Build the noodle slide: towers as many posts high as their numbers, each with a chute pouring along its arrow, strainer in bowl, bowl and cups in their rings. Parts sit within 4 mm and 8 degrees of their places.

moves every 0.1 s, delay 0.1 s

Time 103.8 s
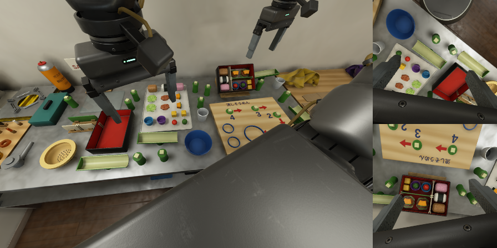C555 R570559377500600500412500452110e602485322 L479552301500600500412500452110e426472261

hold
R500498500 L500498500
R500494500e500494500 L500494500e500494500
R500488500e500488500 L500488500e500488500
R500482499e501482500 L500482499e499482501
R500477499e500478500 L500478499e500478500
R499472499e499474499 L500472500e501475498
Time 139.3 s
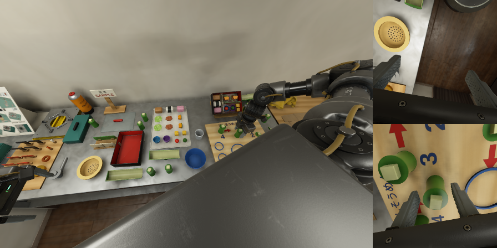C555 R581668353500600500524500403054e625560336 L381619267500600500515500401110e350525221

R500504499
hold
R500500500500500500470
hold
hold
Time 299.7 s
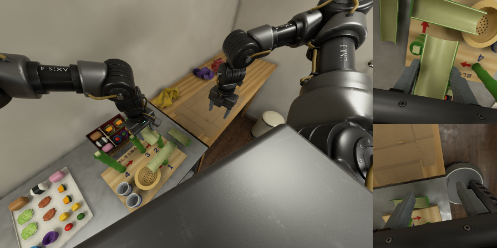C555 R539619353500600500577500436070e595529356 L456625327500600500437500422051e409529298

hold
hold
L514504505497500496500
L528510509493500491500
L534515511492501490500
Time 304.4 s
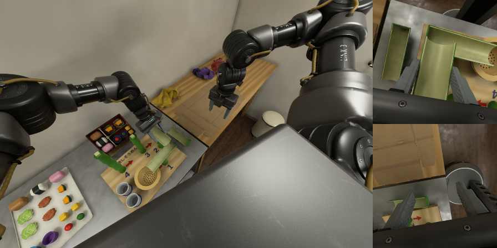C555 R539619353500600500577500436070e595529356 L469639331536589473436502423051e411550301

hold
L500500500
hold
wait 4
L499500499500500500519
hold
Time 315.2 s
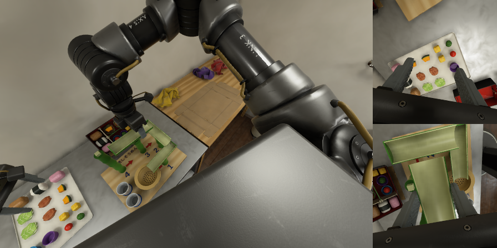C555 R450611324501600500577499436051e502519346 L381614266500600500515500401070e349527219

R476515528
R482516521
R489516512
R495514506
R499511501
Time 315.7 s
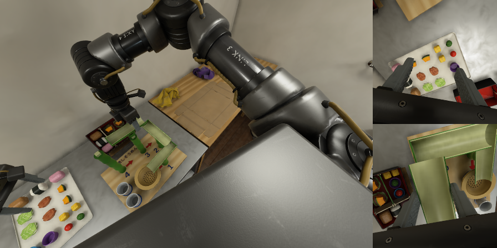C555 R441618334501600500577499436051e497526345 L381614266500600500515500401070e349527218

R500509500
R500508500
R500508500
R501509499
R501509500
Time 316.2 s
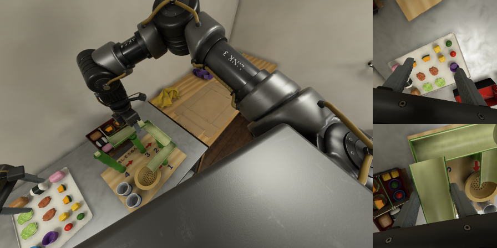C555 R441623334500600500577500436051e496529345 L381614266500600500515500401070e349527218

R500507500
hold
hold
hold
R500501500500500500519
hold
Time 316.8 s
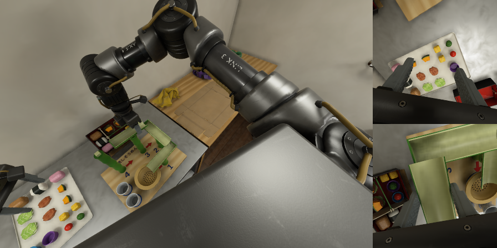C555 R441625334500600500577500436051e496530345 L381614266500600500515500401070e349527218

hold
hold
hold
hold
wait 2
R501487500e503488499 L500500500500489500500
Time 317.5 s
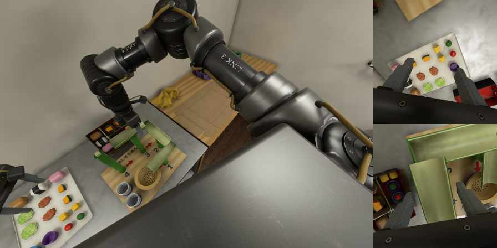C555 R441625334501600500577499436070e496530345 L381614266500600500515500401070e349527218

R502474500e507478498 L500500500500475500500
R511462502 L500500500500460500500e501497500
R523462503 L501499499500452500500
R539472507 L501498500500445500500
R551488510 L501499500500441500500e501499500
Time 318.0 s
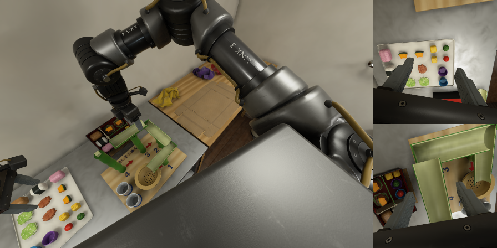C555 R447611335500600500577500436070e505518348 L381613266500600500564500423070e350526218

R558499512 L501500501500438500500
R557501512 L501500501500439501500
R557502511e551496520 L501500500500440500500
R557502511500500500500e552497517 L500500499500441500500
R557503511e553499514 L499500500500447500500
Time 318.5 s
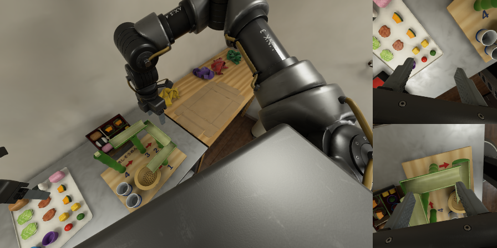C555 R473611340500600500577500436070e530517358 L381614266500600500599500513070e349527218

R557505511e553503512 L499501499500456500500
R557507511e554505510 L494505493500469500500
R557508511e555506507 L486511485500479500500
R556508511e556507504 L477518475500483500500
R555507510 L471522469500482500500
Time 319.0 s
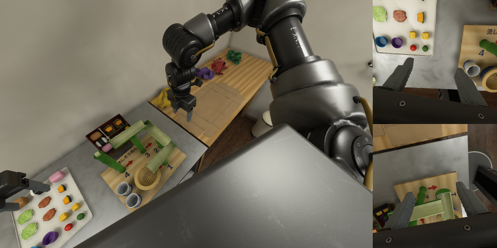C555 R501614345499600500577500436070e556519362 L377616262500600500575500566070e347531210

R555507510 L468524465500481501500
R557509511 L469525464500480501500
R557509512 L471524463500480501500
R555509512e558513486 L473523462500480500500
R544506509 L475522460500480500500
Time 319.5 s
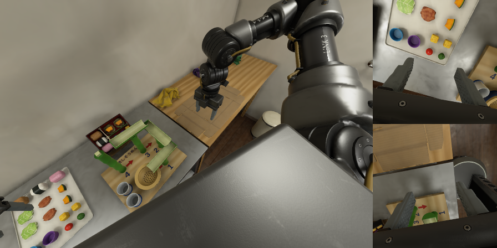C555 R528618351500600500577500436070e586526359 L363628246500600500550500587070e349544188

R531504506 L477521458500480500497
R516502503 L479521456499480500500
L481520455499480500500
Re499499500 L484519453499480501500e522516456
L487517452500480501500e524508457
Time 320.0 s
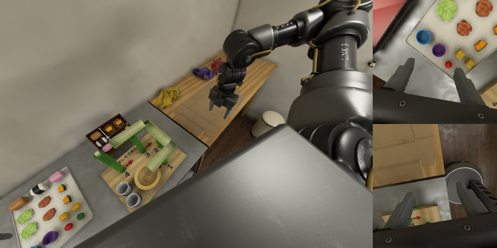C555 R539619353500600500577500436070e595528356 L353638225501600500518500598067e357555166

L490515450500479501500e525498459
L493513451500480500500e524492464
L495512450500480500500e524486466
R500500500 L497511449500480501500
L499510449500480501500
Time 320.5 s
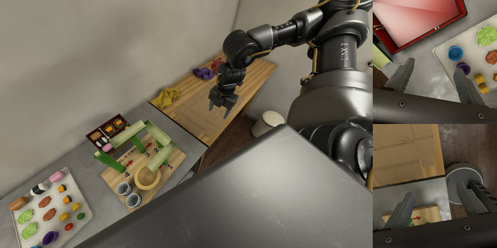C555 R539619353500600500577500436070e595528356 L349645201501600500484500599067e369552148

L502509449500480500500
L504509448500480500500e532499470
L505508448500479500500
L505508448500480500500
L504508449500480500500
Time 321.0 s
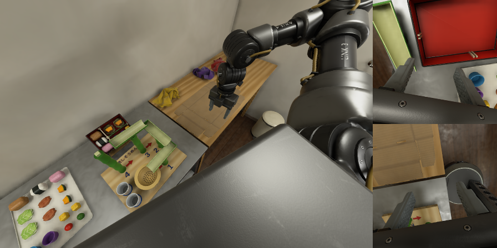C555 R539619353500600500577500436070e595528356 L350649177500600500452500588067e384550134

L504508448499480500500e529501480
L504508451500481500500e527503483
L504506460500484500500e522504487
L503504470500488500500
L501502485
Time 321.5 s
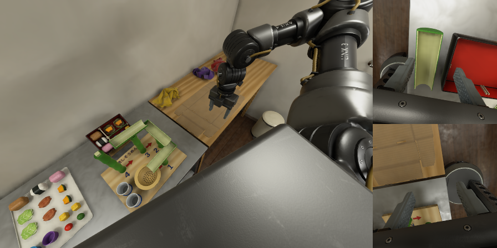C555 R539619353500600500577500436070e595528356 L351653153500600500427500568067e396551127

hold
hold
hold
hold
hold
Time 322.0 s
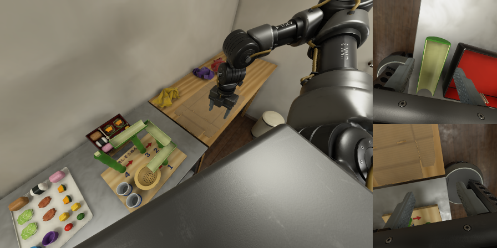C555 R539619353500600500577500436070e595528356 L352653151500600500426500567067e397551127

hold
L501500501
hold
hold
hold
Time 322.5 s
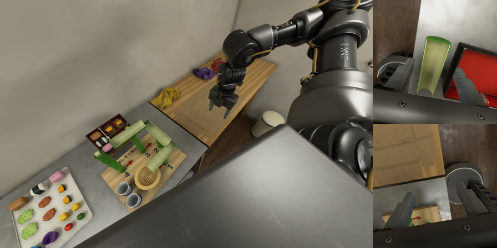C555 R539619353500600500577500436070e595528356 L352653152500600500426500567067e397551127

L505511504
L509523509
L510535511
L507538508
L504534503e494522505
L501525501e496518504
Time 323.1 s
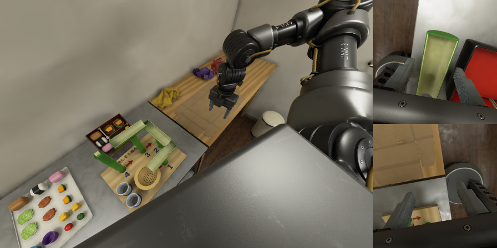C555 R539619353500600500577500436070e595528356 L355667155500600500426500567067e394559128

L500513500
L500504500
hold
L501499500500499501473
hold
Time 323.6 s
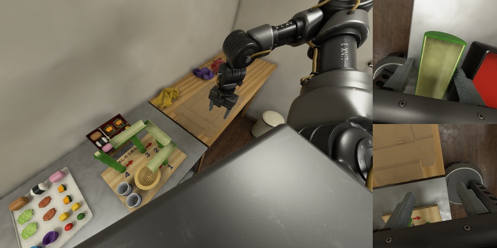C555 R539619353500600500577500436070e595528356 L355671155500600500426500567067e394562129

L500500500500500500500
hold
hold
hold
hold
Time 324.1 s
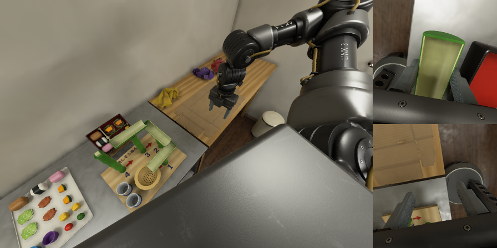C555 R539619353500600500577500436070e595528356 L355671155500600500425500567051e394562129

hold
L500487500
L500472500
L500455503e509474493
L500449509e506474495
Re500500500 L499454525e496479501
Re500501500 L497466541e483487509
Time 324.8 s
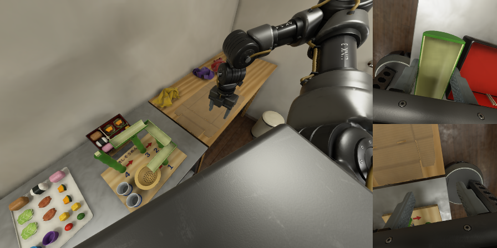C555 R539619353500600500577500436070e595528356 L355655157500600500425500567051e396551127

Re500502500 L496480554e471497517
L494486560500499500500e465500523
Re500501500 L495490560e459497529
L496490560e457494534
L497490559e458498538
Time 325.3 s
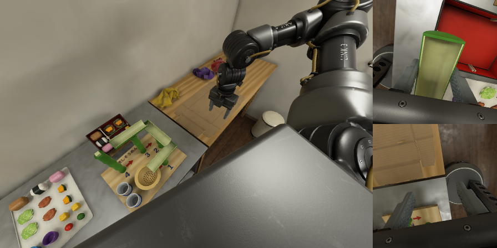C555 R539619353500600500577500436070e595528356 L353646183499600500425500566051e380549138

L497490560e460507537
L498489560e463511539
L498487559500499500500
L501485557
L503484556
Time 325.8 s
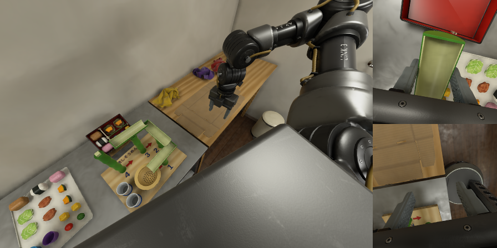C555 R539619353500600500577500436070e595528356 L352640212499600500424500565051e361552158

L504485545
L504488532
L504491524
L504492522501500499500
Re500500499 L505490526e489492525
